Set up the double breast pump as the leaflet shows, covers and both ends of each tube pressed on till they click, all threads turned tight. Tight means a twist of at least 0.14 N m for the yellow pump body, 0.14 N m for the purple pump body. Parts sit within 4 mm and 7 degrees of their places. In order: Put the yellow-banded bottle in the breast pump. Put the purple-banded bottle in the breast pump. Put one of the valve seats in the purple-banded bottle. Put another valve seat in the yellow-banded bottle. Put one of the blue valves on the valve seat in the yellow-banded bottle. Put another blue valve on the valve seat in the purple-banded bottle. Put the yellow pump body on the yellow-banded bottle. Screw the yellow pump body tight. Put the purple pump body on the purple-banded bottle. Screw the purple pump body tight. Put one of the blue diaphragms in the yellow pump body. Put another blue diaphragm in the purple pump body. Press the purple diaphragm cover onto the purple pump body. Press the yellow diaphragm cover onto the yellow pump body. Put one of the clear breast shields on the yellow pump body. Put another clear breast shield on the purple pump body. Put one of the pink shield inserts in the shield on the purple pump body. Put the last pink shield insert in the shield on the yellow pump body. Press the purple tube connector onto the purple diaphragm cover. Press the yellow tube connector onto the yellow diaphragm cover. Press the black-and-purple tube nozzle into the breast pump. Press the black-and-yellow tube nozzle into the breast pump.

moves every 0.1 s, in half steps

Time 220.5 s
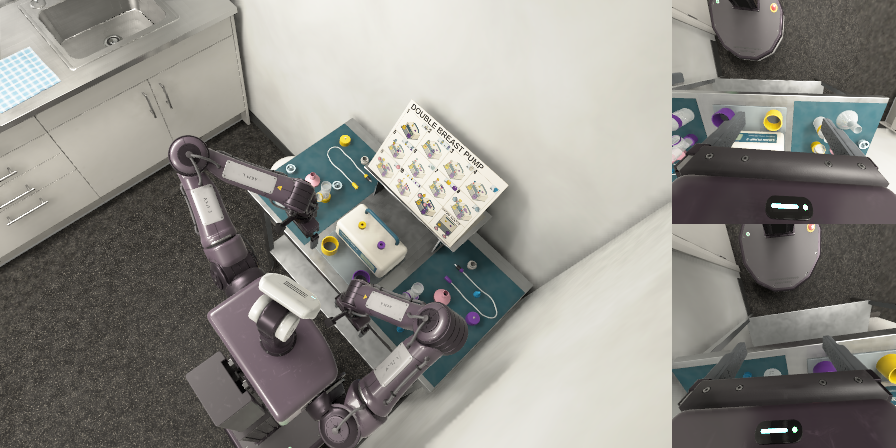C564 R534862338500600500438500578110e569737302 L493832400500600500438500578110e424734402

R499498498 L499498496
R499494498 L499494496
R501484497e500486500 L499482498e504482500
R500468496e501470502 L499468498e505466502
R499456496e500458500 L500456496e504456500
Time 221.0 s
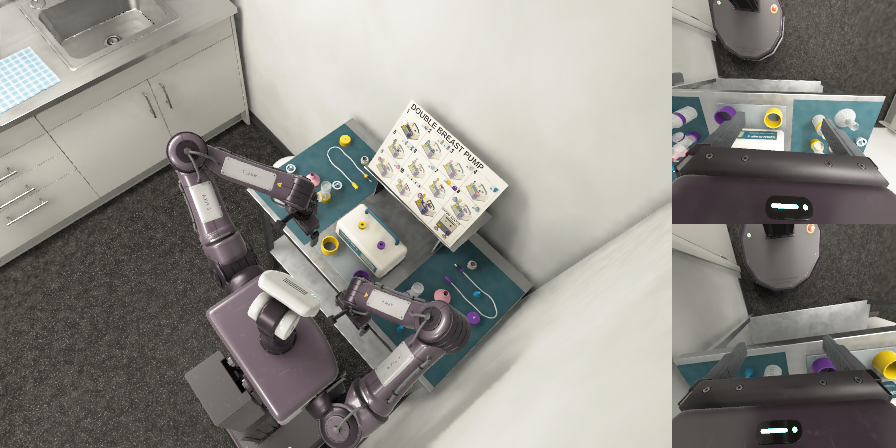C564 R534857338500600500438500578110e569733301 L493827400500600500438500578110e424730402

R499448496e500454496 L498446494e501456497
R499452498e501456497 L499450496e502458499
R499456498e500460500 L499456496e504458500
R499462496e501462502 L499460498e505460502
R501462497e501462502 L501460497e505460502
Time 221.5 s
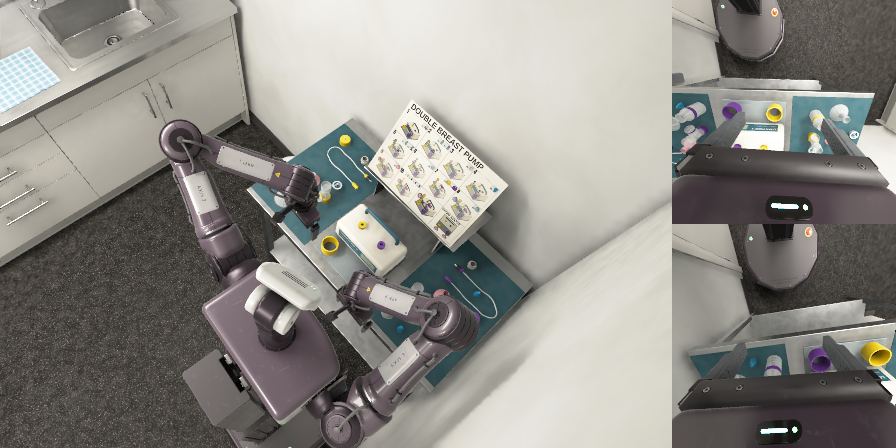C564 R534844338500600500438500578110e569721301 L493814400500600500438500578110e423719401

R500462496e501462502 L501462497e505460502
R499458496e500462500 L499460496e504458500
R499460496e501464502 L499460496e504460500
R499472496e501470508 L499470496e508464505
R499486498e499484509 L499486496e509476507
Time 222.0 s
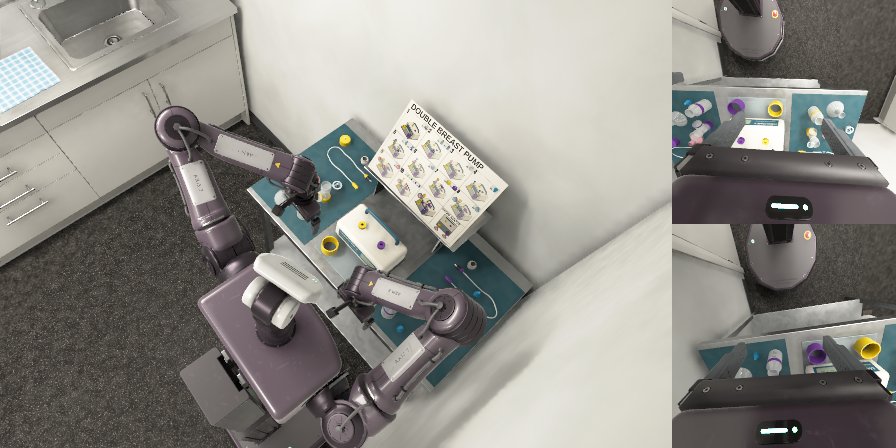C564 R534835338500600500438500578110e569710301 L493805400500600500438500578110e423708402

hold
R501500497
hold
hold
hold
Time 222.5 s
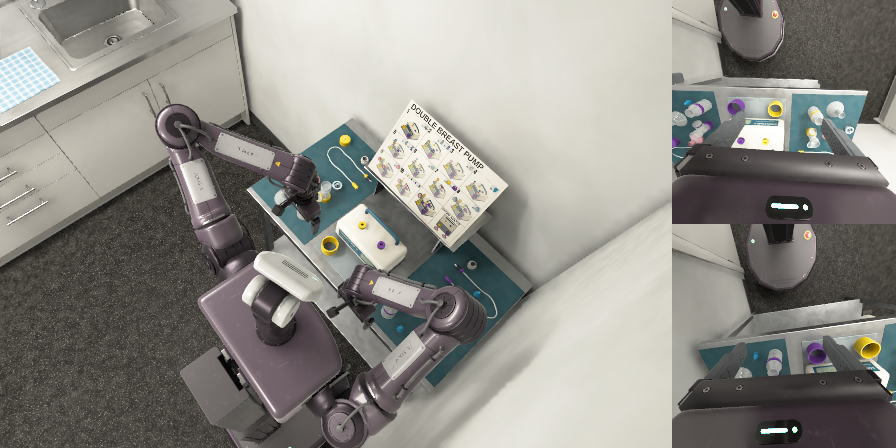C564 R534835338500600500438500578110e569710302 L493805400500600500438500578110e424707402

B500503497
B500510491
B500519484
B500527477
B500534470
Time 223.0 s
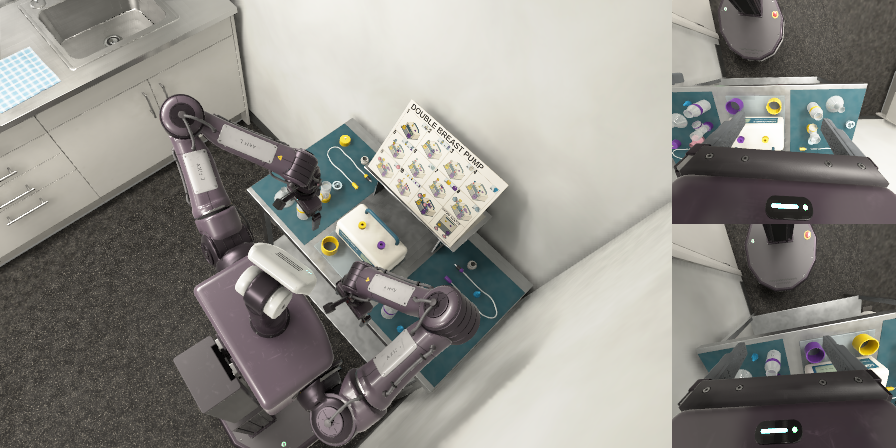C564 R531835341500600500442500582110e565710303 L494805405500600500442500582110e424707410

B500540465
B500545461
B501549457
B501551454
B501552454
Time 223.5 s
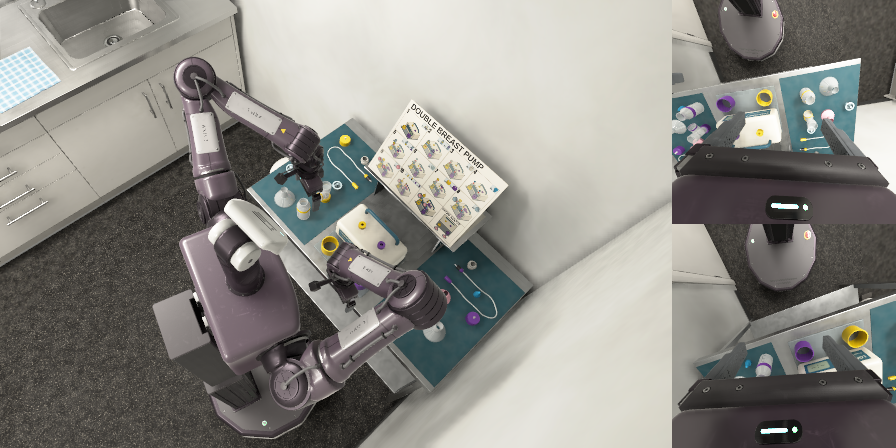C564 R523835353500600500456500590110e551710309 L497805423500600500456500590110e429707437

B501553454
B501552455
B501549457
B501544461
B500539465
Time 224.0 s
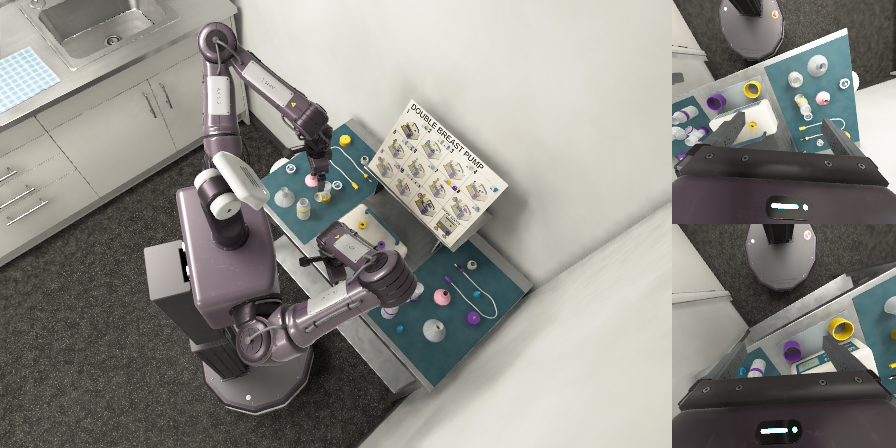C564 R517835366500600499470501596110e537710319 L502805439500600500471500596110e438707465

B500533470
B500526476
B500519483
B500511491
hold
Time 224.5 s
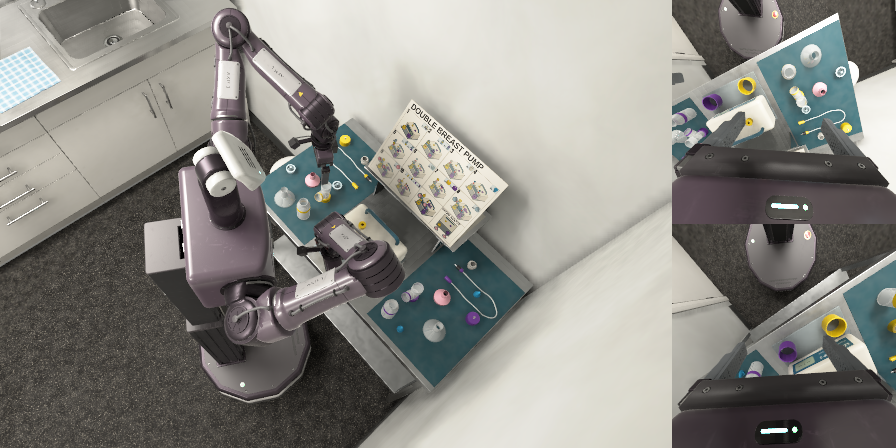C564 R515835372500600500478500598110e531710323 L506805446500600500479500598110e445707478

hold
hold
hold
hold
hold
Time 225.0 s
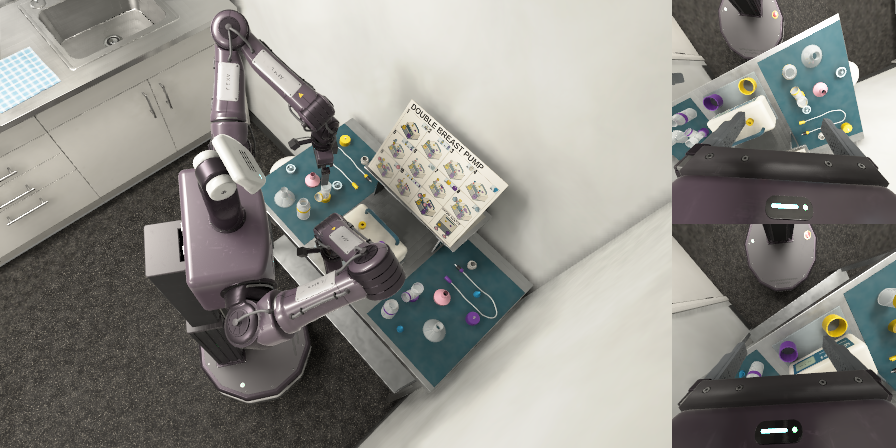C564 R515835372500600500478500598110e531710324 L506805445500600500478500598110e444707478

L498498501
hold
hold
hold
R499498498
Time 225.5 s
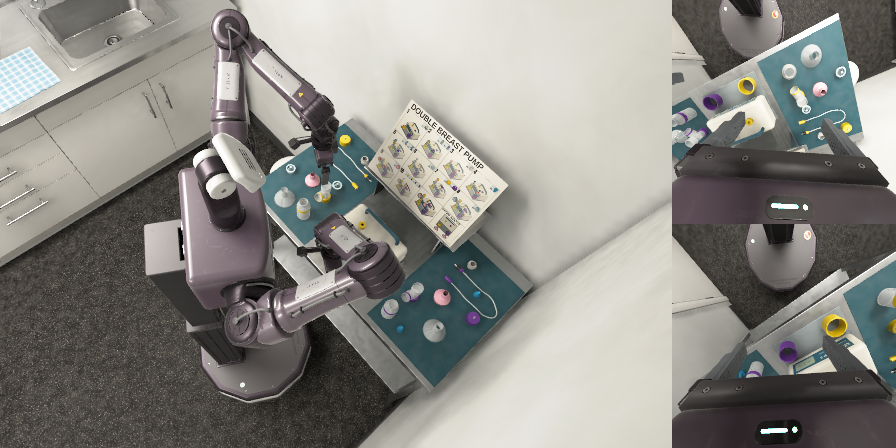C564 R515835372500600500478500598110e531710324 L506805446500600500478500598110e444707478

R507496502502508499500
R526490505506522498500
R548484507509538495500e514510464
R569478505510554494500e521516449
R589474498513568495500e521520434
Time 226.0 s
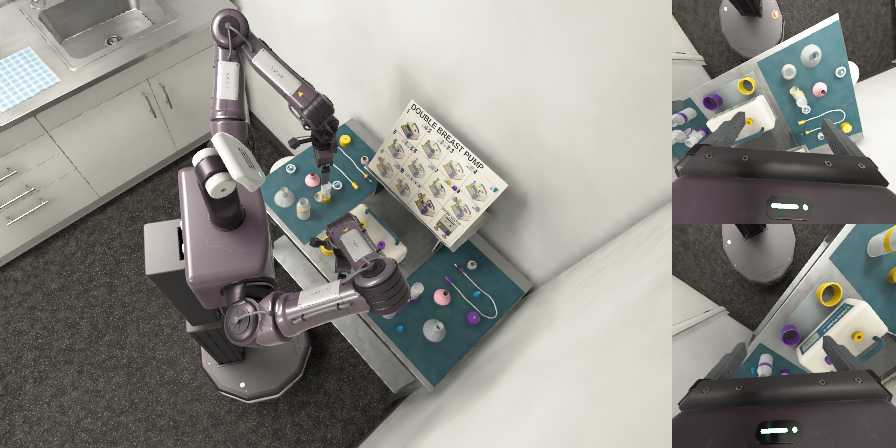C564 R528831374504600506513494599110e534711316 L506805446500600500478500598110e445707478

R606470485515580494500e519524422
R614470468515590494500e515528417
R618472450514596497500e511532412
R614478430514598499500e504534411
R608482413512596498500e498534411
